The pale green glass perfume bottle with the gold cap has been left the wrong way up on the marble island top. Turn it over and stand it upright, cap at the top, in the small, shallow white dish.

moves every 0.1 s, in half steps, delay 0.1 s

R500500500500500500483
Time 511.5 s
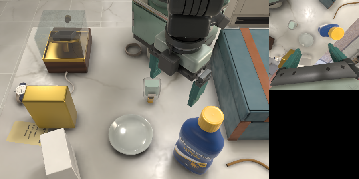C554 R521611326500600500571500429094e528509395

R497502503501502498500
R491508509503504497500
R483516523508510493500
R473524536512516488500
R463532545514520482500
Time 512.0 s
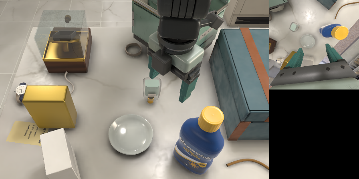C554 R517615331506600505565500424077e525510394

R457536551516522479500
R455542557517526477500
R457544557515526476500
R458544556513526475500
R459546556514526473500
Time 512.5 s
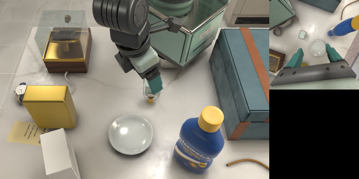C554 R505627347532593515544500410077e513514390

R463548554512526473500
R464550552510526474500
R471552551510524474500
R475558550508526473500
R481564546506526472500
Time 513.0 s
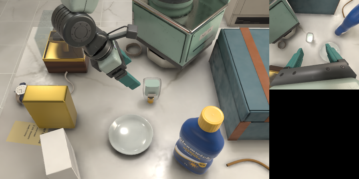C554 R497640359556582513523500403077e494524386

R492564538506524472500
R502562529505524474500
R510558522502522477500
R514544513499516482500
R512530508500510489500
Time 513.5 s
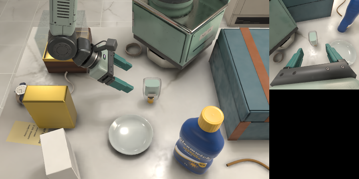C554 R498656367575566502502500400077e475540385

R507516503500506496500
hold
R500500500500500500500
hold
hold
R504504500
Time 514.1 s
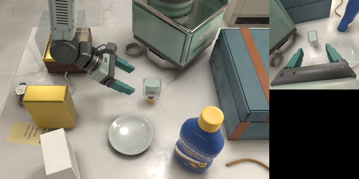C554 R499658367576564500500500400077e473543385

R513512499
R526524501
R541538501
R552548501
R559552500
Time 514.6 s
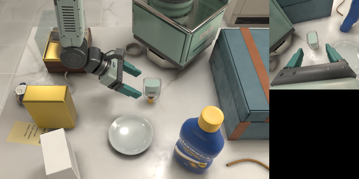C554 R509667367577564500500500400077e472548381

R555548500
R543536502
R530524500
R516514498
R507506499
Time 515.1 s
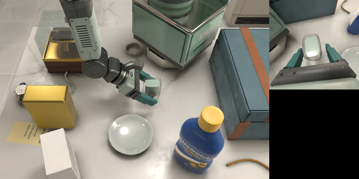C554 R517675367577564500500500400077e470556377

R502502501
hold
hold
R498500499500500500460
R498500499500500500460
R500500500500500500460
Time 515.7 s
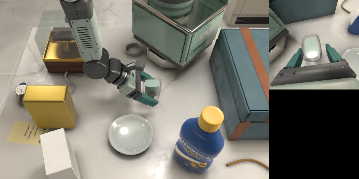C554 R518675367576564500500500400066e470556377

R500500500500500500460
R500500500500500500460
R500500500500500500490
R500500500500500500490
R500498500501500503490
R497494501499500506500
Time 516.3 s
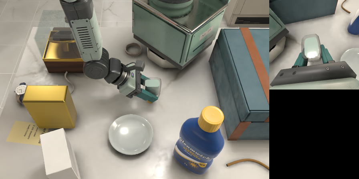C554 R518675367576565500500500400044e471556377

R496488500501502513500
R493484501502502521500
R487480501500502529500
R479476504500502535500
R474478504502504536500
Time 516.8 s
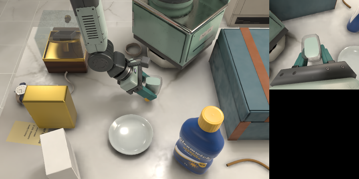C554 R514671368559580499498500400044e479542379

R470484504502504536500
R465488504502502536500
R460492506501502538500
R457496507501504538500
R457498507503504538500
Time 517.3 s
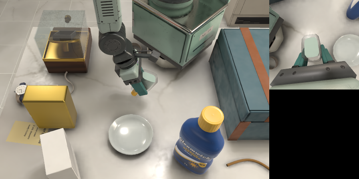C554 R506668369532595498495500400044e490531381

R455502508503504538500
R453504507503504538500
R453508507503502537500
R456510506503502537500
R457512507503504537500
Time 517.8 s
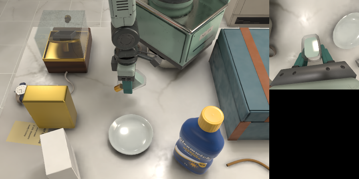C554 R493670371497600500492500400044e495530378

R459514508504504539500
R462516507505502537500e506536463
R464518506503502537500e507542459
R467520505503504537500e518552449
R474520504505504537500e530558443
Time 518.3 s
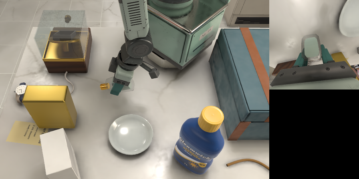C554 R482675373462592504489500401044e498540367

R480518504504504535500e533560445
R485518504503502532500
R490514502503502523500
R497508501502502514500
R498504499501500507500
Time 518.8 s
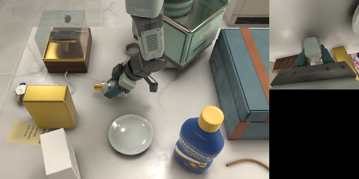C554 R478679374437578509486500401044e506554356

R500502500501500503500
hold
hold
hold
R500502500
R500506500
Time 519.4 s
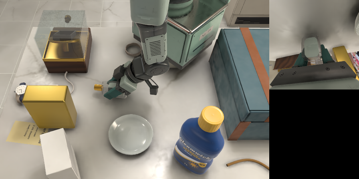C554 R478680374437577509486500401044e507555355

R500510500
R500510500
R500510500
R500508500500500500523
hold
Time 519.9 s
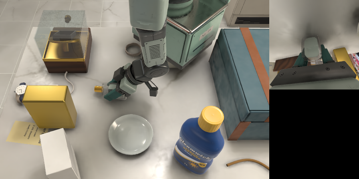C554 R478683374436577509486500401044e506558354

hold
hold
hold
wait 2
R500500500500500496500
R503500499499500488500
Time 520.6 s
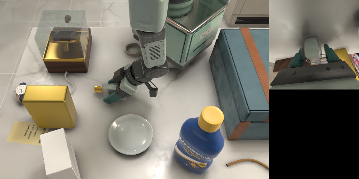C554 R478683374438578509486500401067e506558354

R504500500496500479500
R506500501494500469500
R507500499494500464500
R510500498496500461500
R510500498496500461500
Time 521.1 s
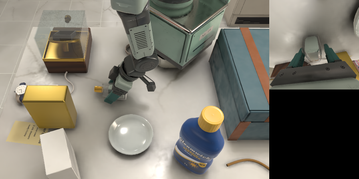C554 R479683374458591506486500401067e493548364

R510500498494500460500
R512500499494500460500
R512500499494500460500
R512500499493500462500
R512500499495500463500
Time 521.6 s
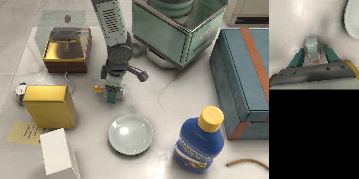C554 R482683373494600501486500401067e478543378

R512500497496500461500
R512502499494500460500
R512502499494500460500
R513500499494500460500
R512500499494500460500
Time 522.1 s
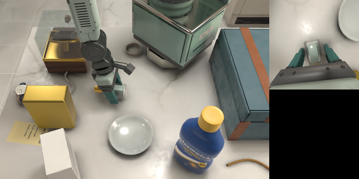C554 R486683373530595496486500401067e468547386

R510502498495500463500
R507502499496500465500
R507500499495500467500
R504500500496500474500
R504500500497500483500
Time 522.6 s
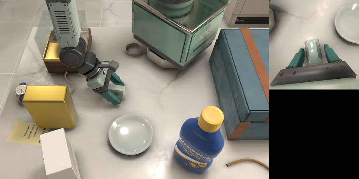C554 R488683372561579492486500401067e460557391

R502500501499500493500
R500500500
hold
hold
R500500500500500500460
R500500500500500500460
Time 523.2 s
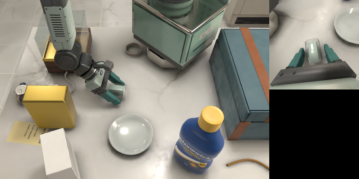C554 R488683372563577491486500401067e459558391

R500500500500500500460
R500500500500500500460
R500500500500500500460
R500500500500500500490
R500496500501500503490
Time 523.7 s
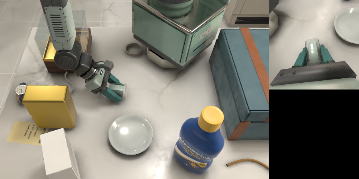C554 R488683372564577491486500401044e459558391

R501490498501498507490
R500480496502494516500
R499468493502490525500
R499460488501486531500
R499458482502484534500
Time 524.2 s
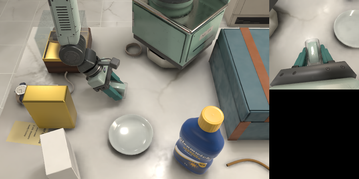C554 R488676370546589497495499400044e468546387

R502464477502484536500
R505468469502486536500
R505472465499486537500
R506476461499484537500
R508478458497484536500
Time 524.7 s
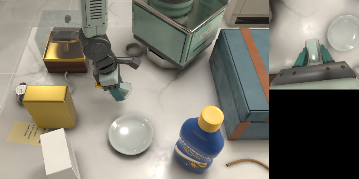C554 R489669362517599501508500400044e492532378

R507482455495486535500
R508486453495486535500
R510492452494484537500
R509494451493484536500
R510498452493484536500
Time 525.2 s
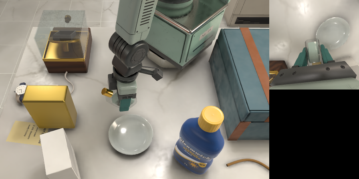C554 R491666350484599496522500403044e520531368

R510500454491486535500
R509504456489486535500
R508506458489484535500
R506510461489484535500
R505514465487486534500
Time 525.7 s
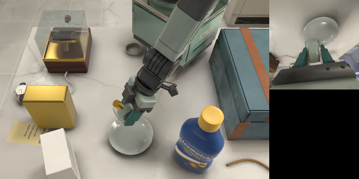C554 R494668338455588482536500407044e550541360

R505516469485486533500
R504520476485484533500
R502522481486486531500
R501518487487488525500
R501512494490492517500
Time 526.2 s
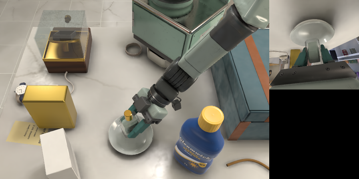C554 R494674331435567464549500413044e570561357

R500506500495496511500
R500502500498498504500
hold
R499498502500500500500
hold
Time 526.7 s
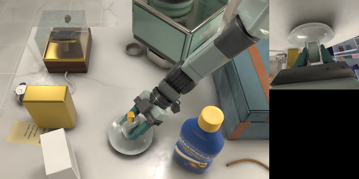C554 R494674331434564462550500413044e572565357

R502502501
R502510501
R502518501
R500526500
R502524501
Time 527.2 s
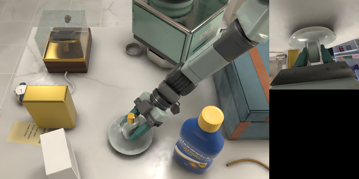C554 R494678331434564462550500413044e572568356

R502516501
R500508500500500500526
hold
hold
hold
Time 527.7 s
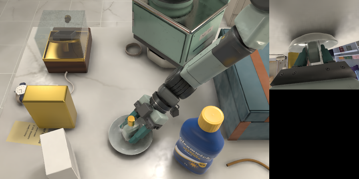C554 R495680331434564462550500413060e572571355

hold
hold
R504498502
R509492504
R519480511
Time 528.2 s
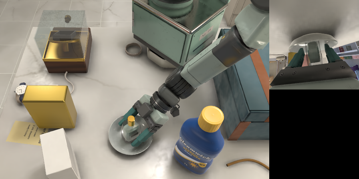C554 R496680332434564462550500413070e573570356

R533464519
R547450527
R556436532
R560430533
R559430535
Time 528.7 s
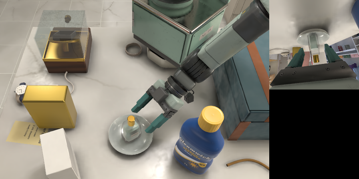C554 R510663340434564462550500413070e585555370

R546444529
R533460519
R517478510
hold
hold
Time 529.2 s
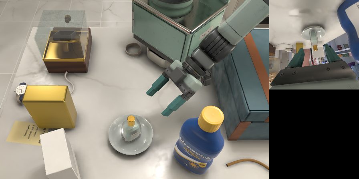C554 R516656344434564462550500413070e593547383

hold
hold
hold
hold
hold
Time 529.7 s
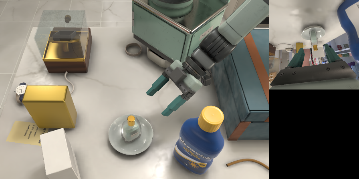C554 R516656344434564462550500413070e593547382

hold
hold
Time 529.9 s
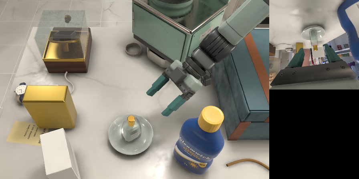C554 R516656344434564462550500413070e593547382

hold
hold
hold
hold
hold
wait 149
done
